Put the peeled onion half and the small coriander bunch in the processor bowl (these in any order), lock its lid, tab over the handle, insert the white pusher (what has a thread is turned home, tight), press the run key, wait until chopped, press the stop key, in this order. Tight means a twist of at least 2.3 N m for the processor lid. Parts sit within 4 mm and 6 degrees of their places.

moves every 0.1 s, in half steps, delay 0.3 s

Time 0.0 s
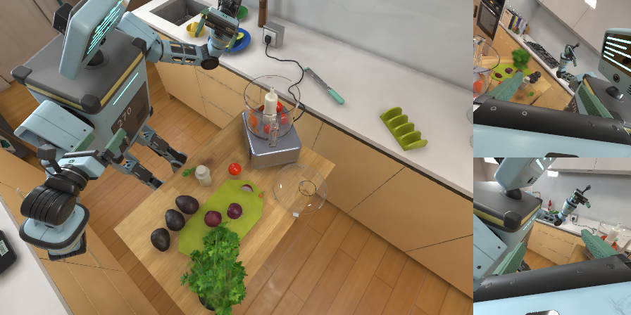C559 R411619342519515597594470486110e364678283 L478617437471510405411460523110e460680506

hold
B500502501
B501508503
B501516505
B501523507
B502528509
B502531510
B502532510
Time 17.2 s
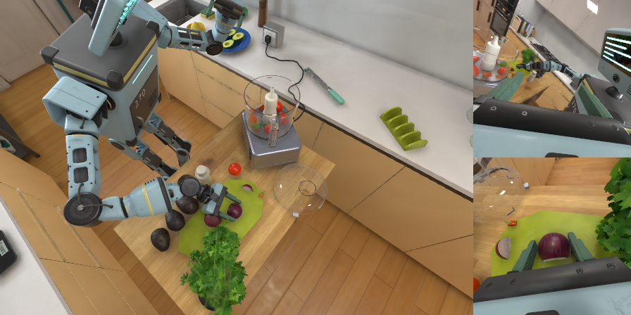C559 R494714315574563475468500405062e384661302 L486617468477510403410460517110e464680536

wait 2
R497488500
R494472503
R493446507500498500500e493472493
R493426516500496503500
R497412527502492507500
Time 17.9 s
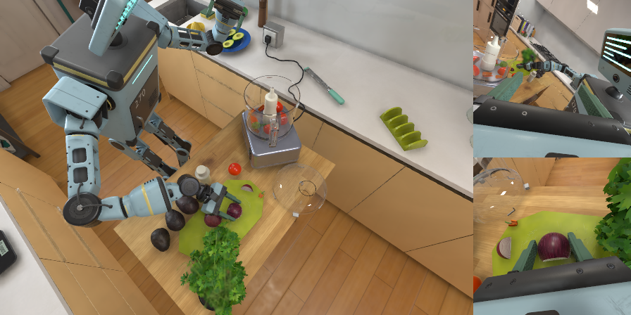C559 R494713315574563475468500405061e383661302 L486617468477510403410460517110e464680536

R501408537503488511500
R506408547505484515500
R507408554503482517500
R509412555503482517500e544464508
R512416558503482517500e551462513
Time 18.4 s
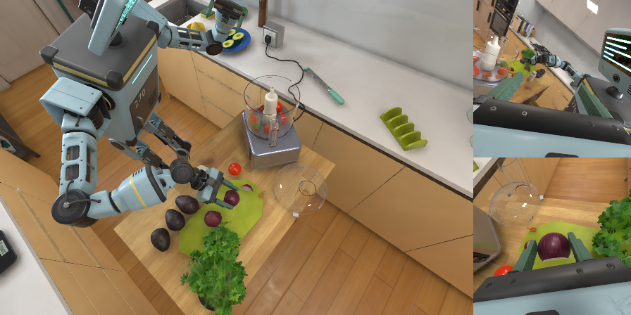C559 R493691322571568481475500403061e383653300 L486617468477510403410460517110e464680536

R515420560502482518500
R516424562502484518500
R518426566501486517500
R519430570499486518500
R522434573499484518500
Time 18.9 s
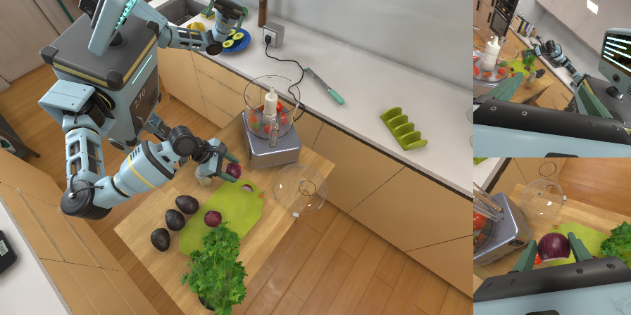C559 R496668337561579495492500400061e395644303 L486617468477510403410460517110e464680536

R526438574499486518500
R528442578499486518500
R530446583498486520500
R531454584498488520500
R531460587498488520500
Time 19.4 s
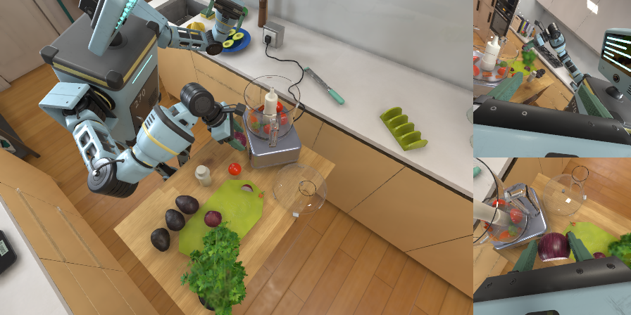C559 R502650357546589502505500400061e416633315 L486617468477510403410460517110e464680536

R531468590496488519500
R531478590496490516500
R528492587496492516500
R528508578498492514500
R523528563498494511500
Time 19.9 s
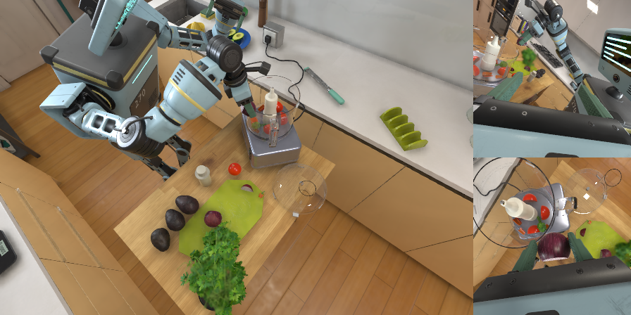C559 R510640378530595505516500401061e435621339 L486617468477510403410460517110e464680536

R518544545497496506500
R512562525500498503500
R507572510
R506572503
R504564501
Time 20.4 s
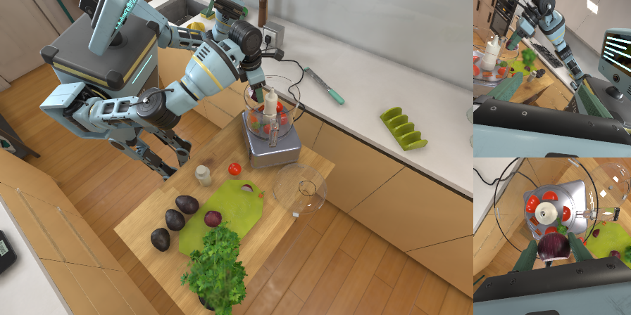C559 R517645398518598504523499403061e444619361 L486617469477510403410460517110e464680536

R503548500
R503530500
R500512500
hold
hold
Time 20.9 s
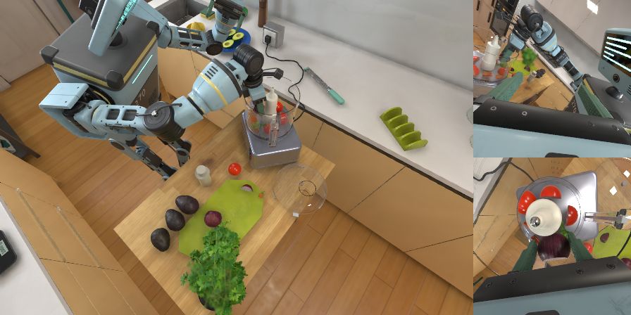C559 R518662398517598504523500403061e445628358 L486617468477510403410460517110e464680536

R500500500500498500516
hold
hold
hold
hold
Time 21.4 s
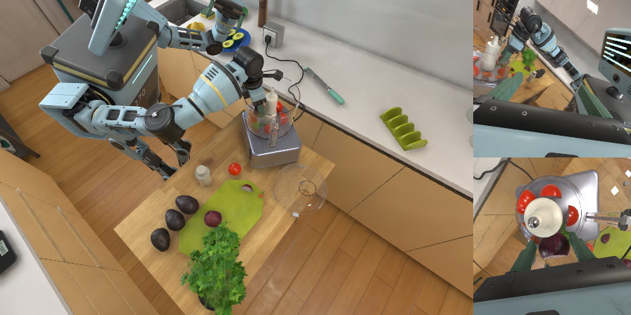C559 R518663398517598504524500403073e445629357 L486617468477510403410460517110e464680536

hold
R500488500
R497472500
R496446499
R496428496
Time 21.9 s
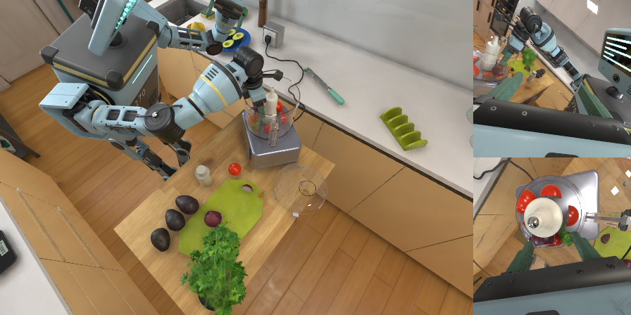C559 R518663398517598504524500403077e445629357 L486617468477510403410460517110e464680536

R501422487500502497500
R506428473503506491500
R517442453504508484500
R526462434504510479510
R536484418503514476500
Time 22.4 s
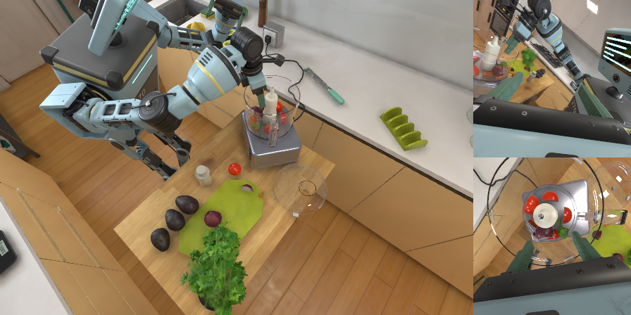C559 R518648397518598504523500403077e444621360 L486617468477510403410460517110e464680536

R542500408503516473500
R547512407505516472500
R548518408503516473500
R547526412501516473500
R543532417501516473500
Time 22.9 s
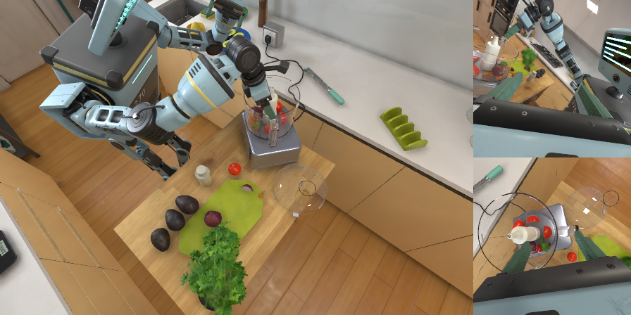C559 R527640376540592504511500401087e440620349 L486617468477510403410460517110e464680536

R537540420501514473500
R533544421501514473500
R529552426498512473500
R525558430498512473500
R518564434498512473500
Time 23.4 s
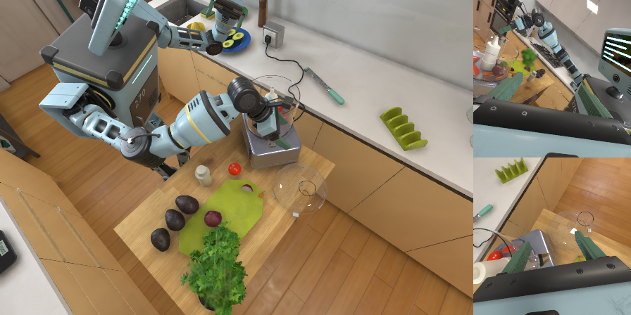C559 R538649353562579498497500400087e435629335 L486617468477510403410460517110e464680536

R514568439498510473500
R510568446496508475500
R504566455496508477500
R502554466498506482500e478534482
R502542474498504487500
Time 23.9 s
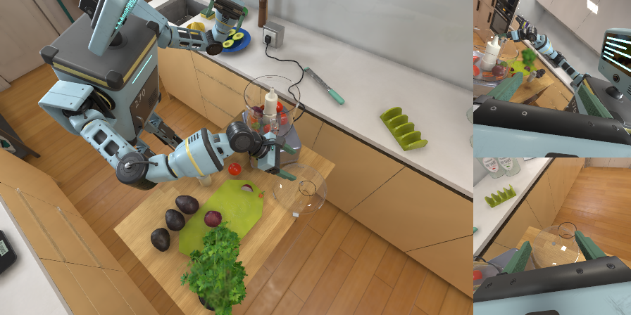C559 R543666335578561489486500401087e427643324 L486617468477510403410460517110e464680536

R501528482498504490500
R500522489
hold
hold
R500502500
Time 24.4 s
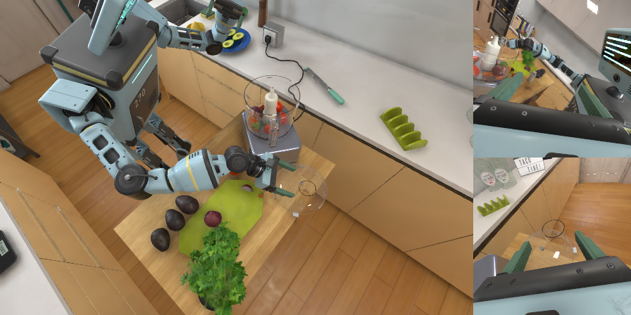C559 R544678327585550484482500402087e422652320 L486617468477510403410460517110e464680536

hold
hold
hold
R506506500499500499500
R516514498
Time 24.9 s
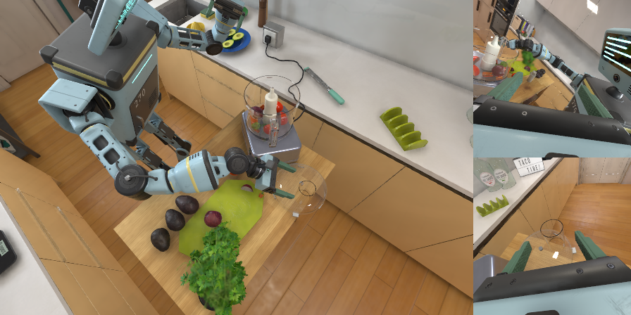C559 R544678327585550484481500402087e422653320 L486617468477510403410460517110e464680536

R530528495
R539538493
R544546492
R545544490501500499500
R544536492
R537528493
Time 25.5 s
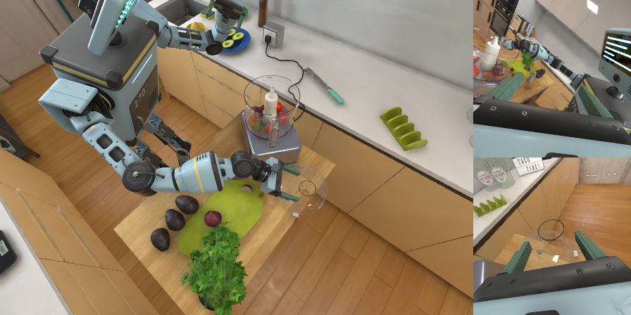C559 R549684326585550484482499402087e426655325 L486617468477510403410460517110e464680536

R531520493
R524514495499502499478
R517508497
R510506498
R504502498
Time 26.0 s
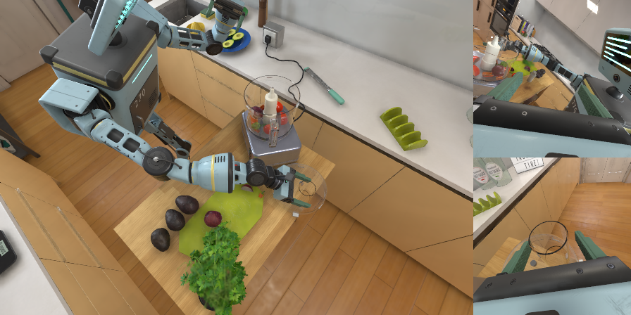C559 R560693323586549484482500402087e437657340 L486617468477510403410460517110e464680536

hold
hold
R500500500500500500460
R500500500500500500460
R500500500500500500460
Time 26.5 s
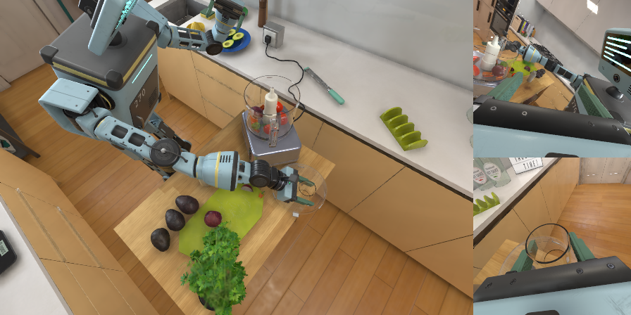C559 R562694323586549483481500402065e440657346 L486617468477510403410460517110e464680536

R500500500500500500490
R500500500500500500490
R500500500500500500490
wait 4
R501486499
R501468499
R498436496
R496412493503498500500
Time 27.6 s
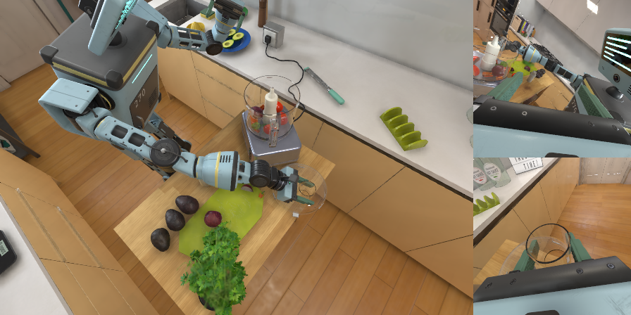C559 R562694323586549483481500402057e440657346 L486617468477510403410460517110e464680536

R491394492503494500500
R487392493501492501500
R484388493500492500500
R484388493501490499500
R484390493501490499500
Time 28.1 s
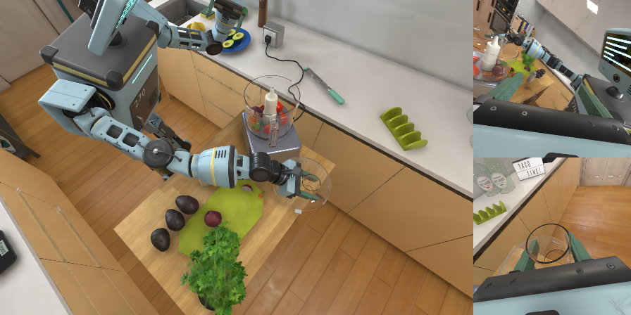C559 R562679322586549484482500402057e438649340 L486617468477510403410460517110e464680536

R483392495500490500500
R483392495500492500500
R483394498501492499500
R485404510501490499500
R485412522500488500500
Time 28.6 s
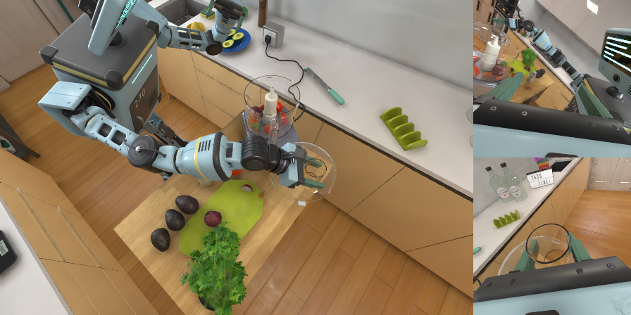C559 R558647320587549493492500400057e435636335 L486617468477510403410460517110e464680536

R486428536500486500500
R485440549500486500500
R485454566500484500500
R484464581500482500500
R485478595501480499500
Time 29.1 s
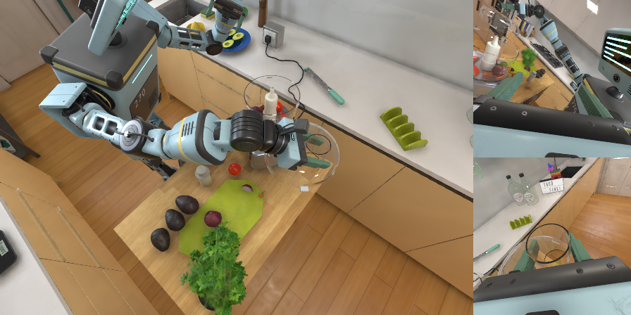C559 R554624323587549501501500400057e435623339 L486617468477510403410460517110e464680536

R485488604503480500500
R485494612501478501500
R484494617500478500500
R484494617500478500500
R484494614501478501500
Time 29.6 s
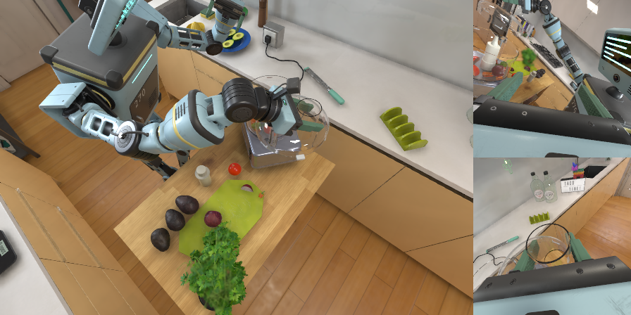C559 R550614346586549517519500402057e433622336 L486617468477510403410460517110e464680536

R485496607501480501500
R486496597500482500500
R488496577500486500500
R491496560500488500500
R493498540e505494510
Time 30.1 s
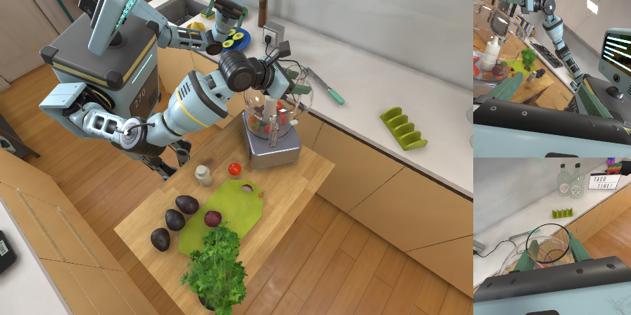C559 R546613377581549533538500408057e436622340 L486617468477510403410460517110e464680536

R495498526503496500500e502494504
R498498511
R499496504500498500500
hold
hold
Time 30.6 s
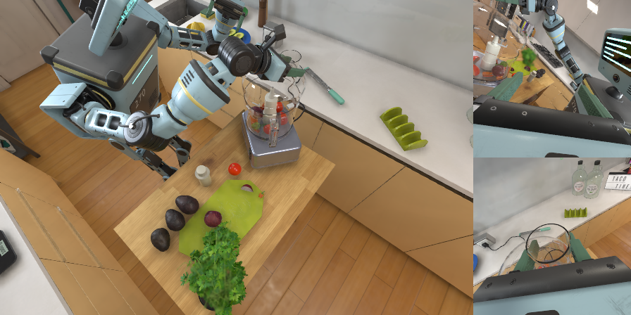C559 R544612391578549540546500411057e438622344 L486617468477510403410460517110e464680536

hold
R501508496504500504500
R507518493507500504500
R511528488509500505500
R511534486510500507500
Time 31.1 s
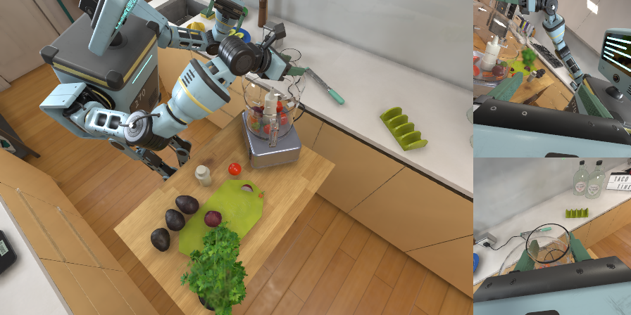C559 R544612392577549541547500412057e438621344 L486617468477510403410460517110e464680536

R509536487512500508500
R507534490510500507500
R504526496
R500518500501500501500
R495512506
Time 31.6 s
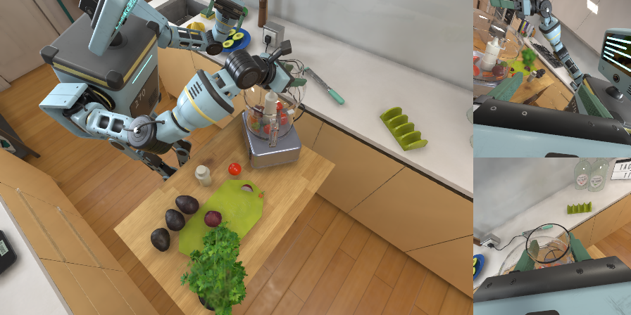C559 R546620389574549545547510412057e439626343 L486617468477510403410460517110e464680536

R492508509
R490506510499500499500
R490504510494500497500
R493502510493500496500
R493502510494500495500
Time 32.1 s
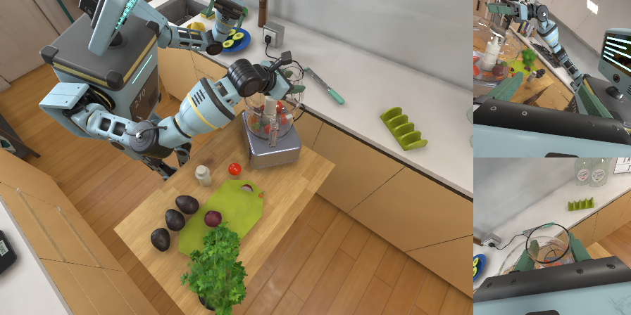C559 R546625390574550546547512412057e439629342 L486617468477510403410460517110e464680536

R493502507494500495500
R495502506494500497500
hold
hold
hold
